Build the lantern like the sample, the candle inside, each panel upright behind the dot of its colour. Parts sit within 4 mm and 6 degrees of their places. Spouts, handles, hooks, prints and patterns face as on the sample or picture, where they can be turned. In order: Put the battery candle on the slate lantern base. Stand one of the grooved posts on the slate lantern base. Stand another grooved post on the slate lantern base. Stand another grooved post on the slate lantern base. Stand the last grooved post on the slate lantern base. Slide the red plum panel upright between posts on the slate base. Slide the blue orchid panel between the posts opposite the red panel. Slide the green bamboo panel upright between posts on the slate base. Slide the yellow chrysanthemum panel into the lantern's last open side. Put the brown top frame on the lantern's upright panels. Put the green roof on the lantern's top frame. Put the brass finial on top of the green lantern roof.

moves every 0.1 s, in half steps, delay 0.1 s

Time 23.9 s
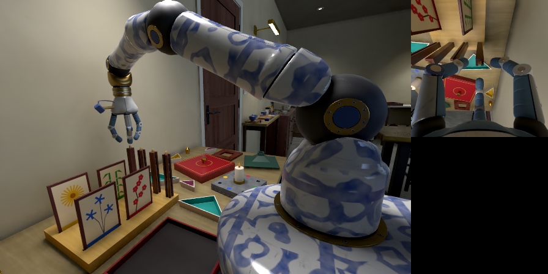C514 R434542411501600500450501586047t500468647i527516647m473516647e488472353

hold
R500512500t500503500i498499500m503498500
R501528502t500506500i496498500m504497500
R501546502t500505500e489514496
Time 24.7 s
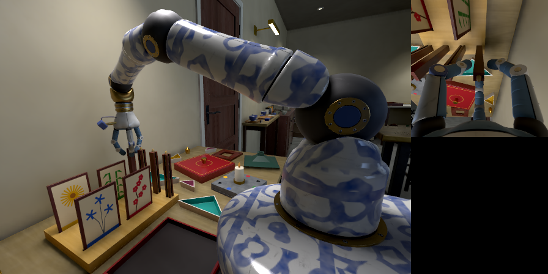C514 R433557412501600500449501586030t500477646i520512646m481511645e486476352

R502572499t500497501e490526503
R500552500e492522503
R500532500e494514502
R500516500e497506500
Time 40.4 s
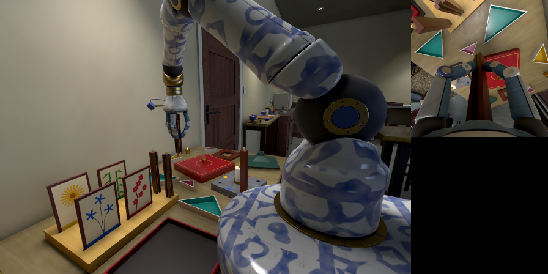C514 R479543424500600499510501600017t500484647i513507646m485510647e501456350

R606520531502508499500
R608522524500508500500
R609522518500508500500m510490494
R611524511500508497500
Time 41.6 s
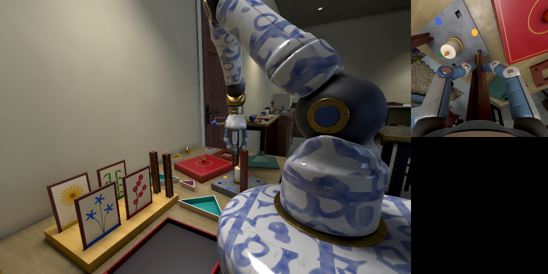C514 R534563431500600499522501598017t500484647i512508646m484509647e517454367

hold
hold
R500500500500502500500
R500500500
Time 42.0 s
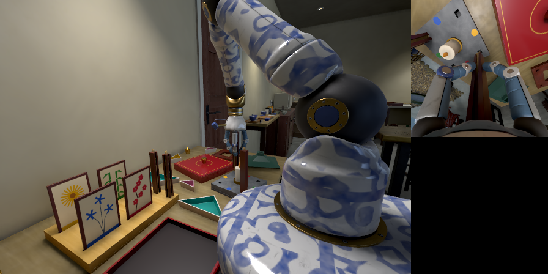C514 R534564431500600499522501598017t500484647i512508646m484509647e517455367

hold
R499502498
R499508498503498500500
R497512500
R498512501i491493495
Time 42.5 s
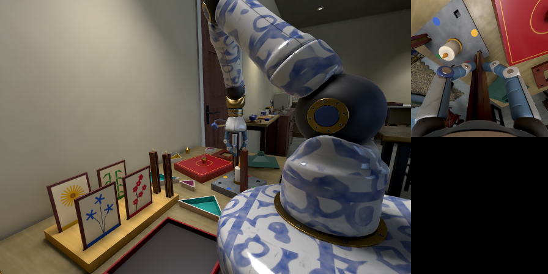C514 R534565431500600500522500598017t500484647i512508646m484509647e517455367

R500514500
R500512500
R500508500
hold
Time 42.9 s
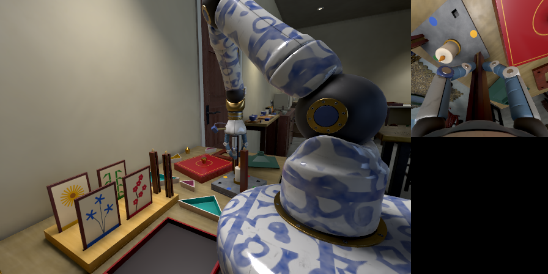C514 R534567431500600500522500598017t500484647i513507647m484509647e516456368

hold
R500514500
R500524500
R500534500
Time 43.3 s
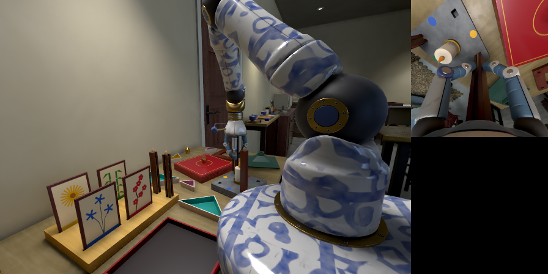C514 R534568431500600501522499598017t500484647i513507646m484509647e516456369

R500542500498500501500i489494494m512493494
R500542500
R500536500
hold
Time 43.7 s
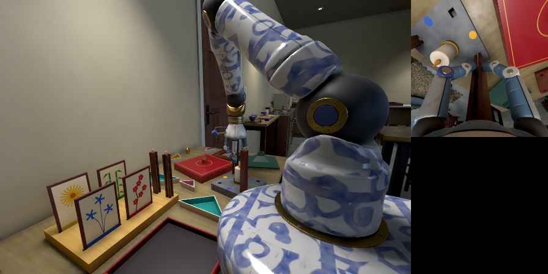C514 R534572431499600501522499598016t500484647i512507646m485510647e517458371

hold
R499518498t500505498i495497497m506496497
R499510498t500499500i499500500m500499500
R500506500i501500500m499500500
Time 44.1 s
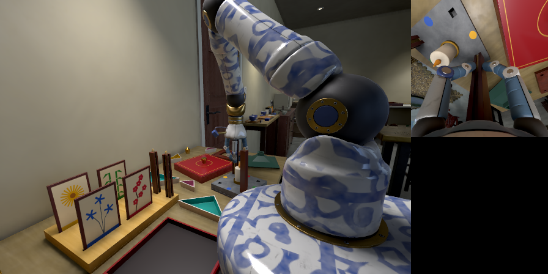C514 R534571431499600500522500598017t500484647i513507646m484510647e517458371

R500502500t500499500i501501500m499501500
R500500500t500498500i502501500m499501500
Rt500497500i502501500m498501500
Rt500492500i508504500m494503500
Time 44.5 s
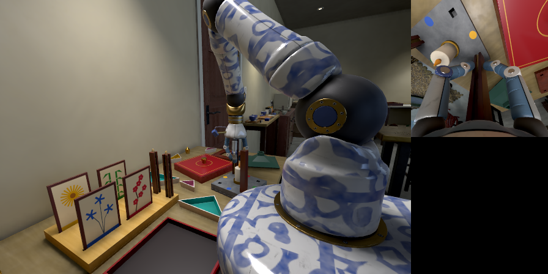C514 R534571431499600500522500598022t500481647i515508647m482512647e517458370

Rt500494500i507504500m495502500
hold
Ri503502500
R500500500
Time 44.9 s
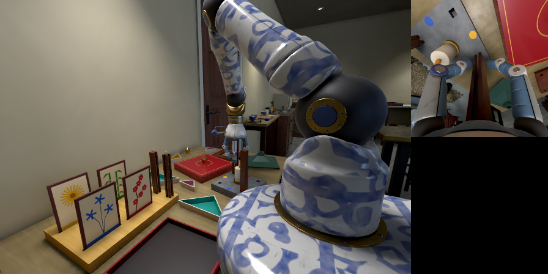C514 R534571431499600500522500598035t500474647i522512647m478514647e517458370

R500486500
R500466500
R500442500e500476472
R500422500
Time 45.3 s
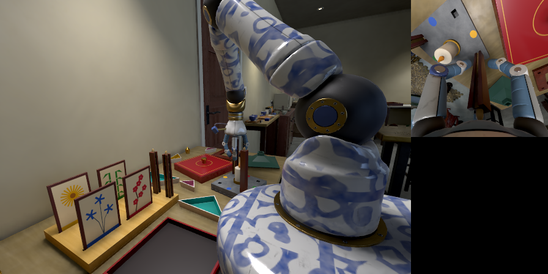C514 R534566431499600500522500598036t500474647i523513647m477514647e517456369

R500406500
R498398497
R478404489500496500500
R454416480499490498500
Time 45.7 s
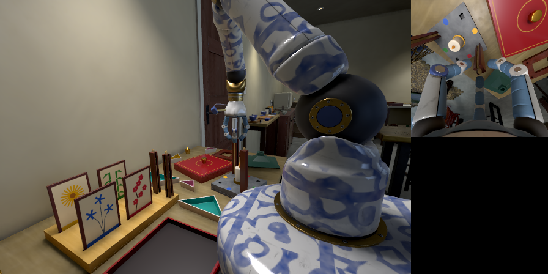C514 R533547431499600501521500598036t500474647i523513647m477514647e519448361

R430442469499482498500
R413466462499476498500
R404482456500472500500e484490457
R400490454500468500500
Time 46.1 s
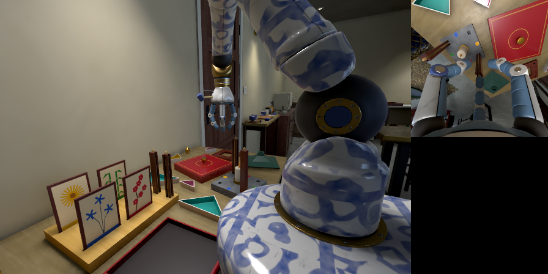C514 R516535423500600501505499600036t500474647i523513647m477514647e519442347

R400494454498466501500
R401496456497468500500
R400496457498468501500
R398496456500468500500
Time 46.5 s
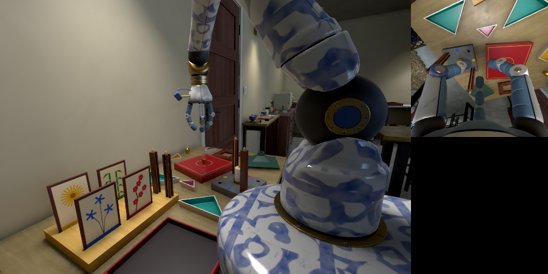C514 R497534414500600500484500599036t500474647i523513647m477514647e516442342

R401494453500468500500
R401496453498468501500
R401500456498468501500
R405508458498472501500
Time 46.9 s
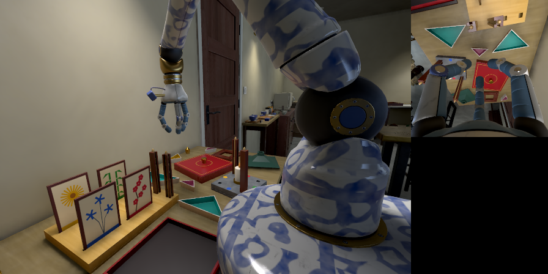C514 R476534405500600500461500592036t500474647i523513647m477514647e512443338

R416524462498480501500
R431538468500488500500
R459536481
R484526492
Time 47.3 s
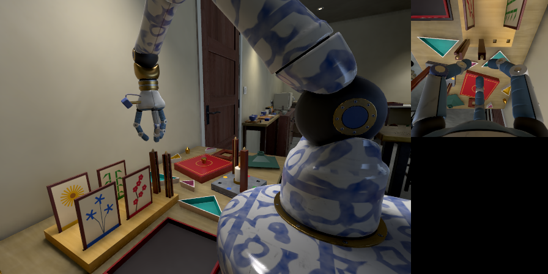C514 R460539397501600500449501586036t500474647i523513647m477514647e505447336

R499514498500500503500e493506498
R501508502e495504497
R500504500
hold
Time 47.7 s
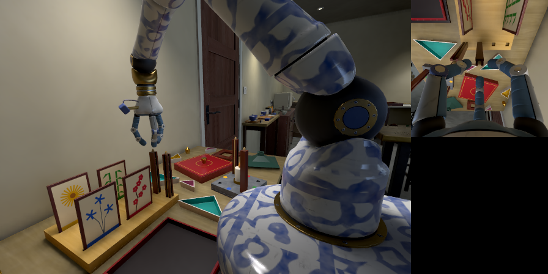C514 R459542397500600500449501586036t500474647i523513647m477514647e502449336

hold
hold
R501512502
R501526502
R500546500
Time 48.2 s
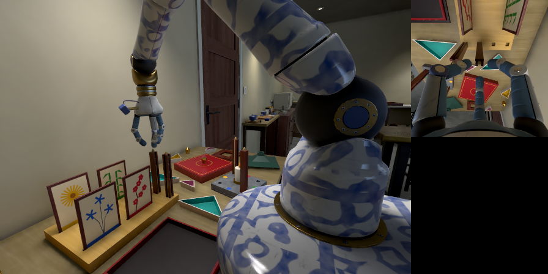C514 R459544397500600500449501586036t500474647i523513647m477514647e501450336

R500560500
R500572500
R500578500
R502578499
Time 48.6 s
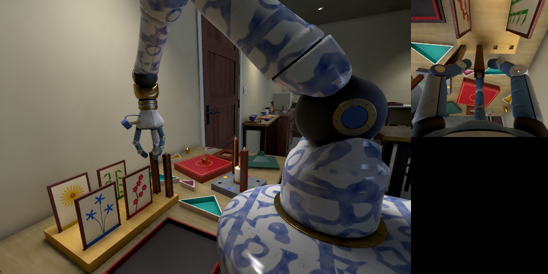C514 R459557397500600499449501586036t500474647i523513647m477514647e497455339

R500570500
R500552500
R500534500
R502518499
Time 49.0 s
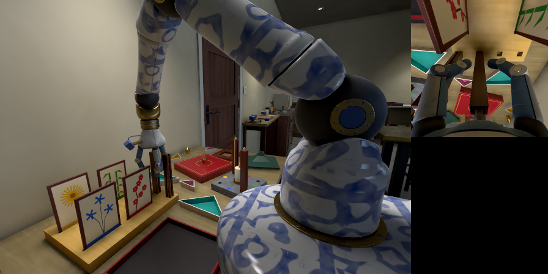C514 R459570397501600500449501586036t500474647i523513647m477514647e493460342

R502508499
hold
hold
Rt500506500i495497500m505496500
hold
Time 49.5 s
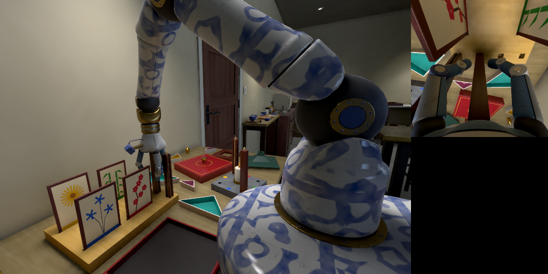C514 R459572397500600500449500586036t500474647i523513647m477514647e493460342

Rt500506500i495497500m505496500
Rt500506500i495497500m506497500
Rt500506500i495497500m506497500
Rt500501499i497499499m506497499
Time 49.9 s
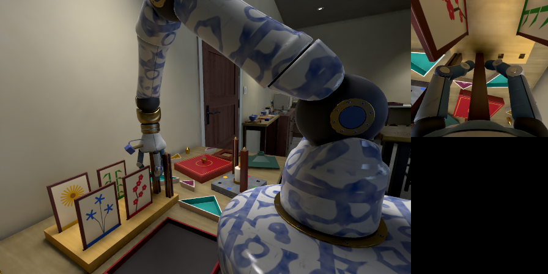C514 R459571397500600500449500586023t500481647i517510647m483509647e493460342

Rt500504498i497498498m503498498
Rt500507497i493496496m507496496
Rt500511496i489493495m510494494
Rt500512495i488492494m512493493
R498494501t500511495
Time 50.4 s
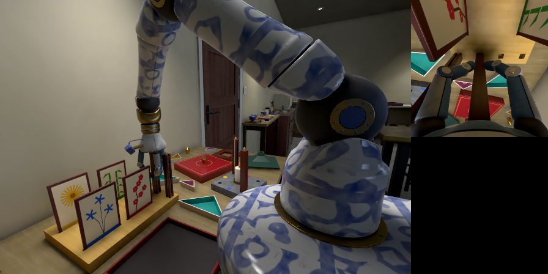C514 R459572397500600500449500586018t500483647i516509647m486508647e493460342

R498478501m511493494
R501454502
R504432502
R509416508500502500500e526466482
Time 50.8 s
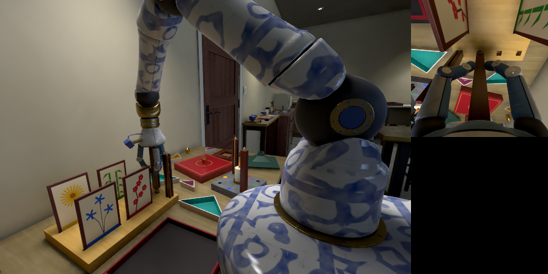C514 R459565397500600500449500586018t500483647i515510647m486508647e495458341

R518406516500506500500e529466485
R534410529500508500500
R550424544499510498500
R568450553499512498500
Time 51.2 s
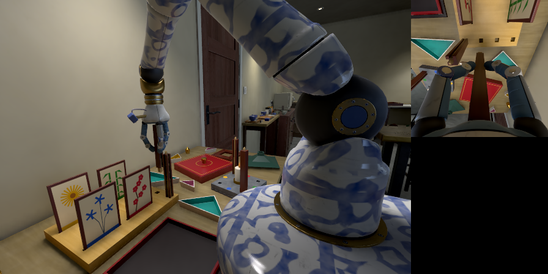C514 R466545403500600500454500589018t500483647i515510647m486508647e503449339

R583478557499512498500
R591502550500510500500
R595518539502510499500
R598528524502510499500i489490493m511494494
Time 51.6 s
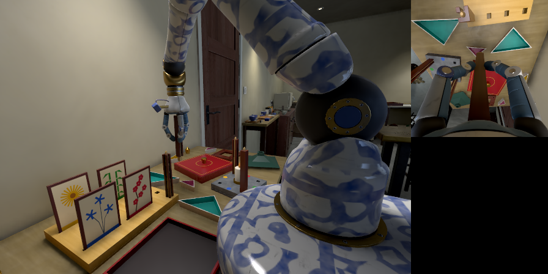C514 R484544413500600499461500592018t500483647i515510647m486508647e509447345

R600532510502512499500
R598536498500512500500
R598540488499510498500
R587548484499506498500e514496512
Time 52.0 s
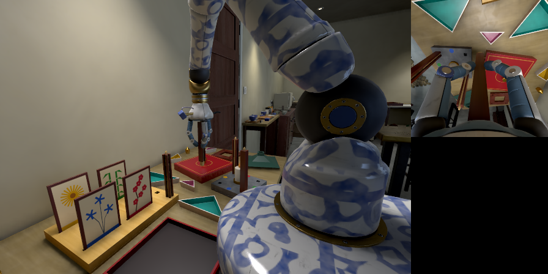C514 R503551414500600500468500595018t500483647i516509647m486508647e514445347

R572556484500504497500
R547552488
R523536494500502500500
R507522499
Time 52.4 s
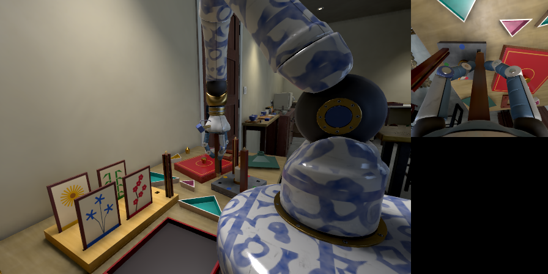C514 R516562411500600500471501596018t500483647i516509647m486508647e516445351

R502512499
hold
R500500500
hold
hold
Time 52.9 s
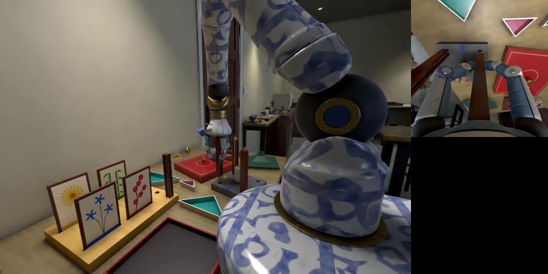C514 R516564411500600499471501596018t500483647i516509647m486508647e516446352

hold
R500506500500500497500
R500512500
R500514500
R500514500
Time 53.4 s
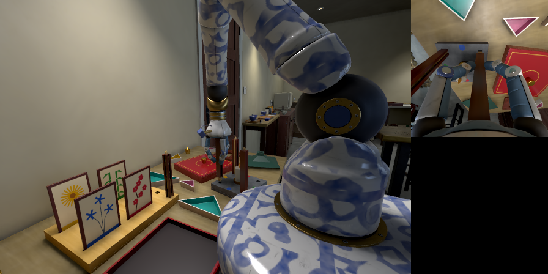C514 R516565411502600500471501596018t500483647i516509647m486508647e515447353

R500512500
R500510500
hold
hold
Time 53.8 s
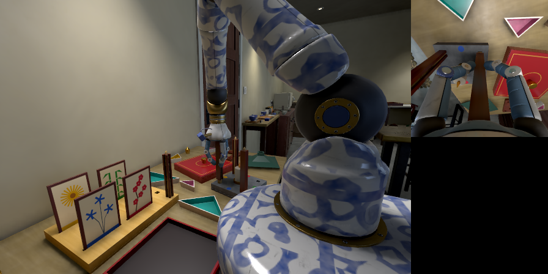C514 R516567411502600500471501596018t500483647i516509647m487508647e514448354

Ri489490494m510493495
hold
R500504500
R500514500
R500524500498500501500
R500534500
R500542500i488493494m511494494
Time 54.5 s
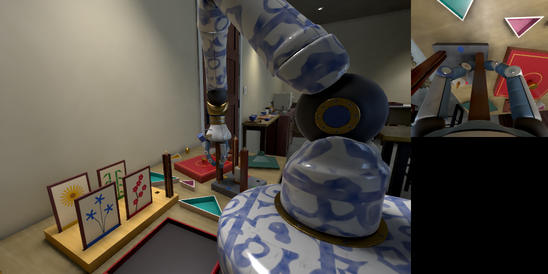C514 R516569411501600500471501596018t500483647i516509647m487508647e514448355

R499540498
R499534498
hold
hold
